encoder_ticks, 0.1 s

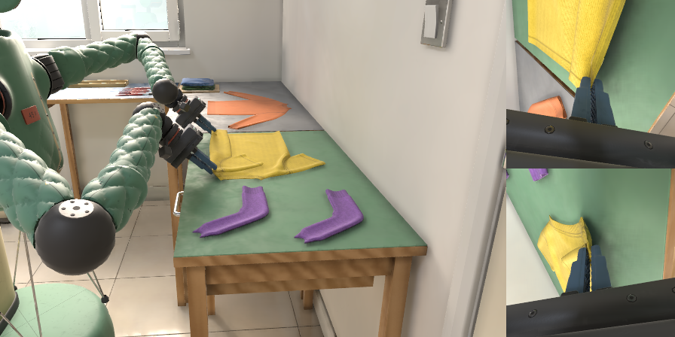R joints 70 49 -77 140 31 -94 173, 640 -130 806, 74 1 -67, -67 -1 -74, 5. L joints 107 65 -118 142 35 -71 1, 637 258 805, 74 1 -67, -67 -1 -74, 3. Torso joints 454. Base. Camera 670 -1247 1220, 7 93 -35, 100 -8 0
2849,2605,1168,3642,2404,976,4013,5,3270,2787,709,3665,2449,1236,2058,3,454,0,0,2048

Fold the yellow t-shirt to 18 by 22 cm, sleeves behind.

2849,2604,1168,3646,2406,971,4014,2,3269,2787,708,3669,2446,1233,2060,1,454,0,0,2048
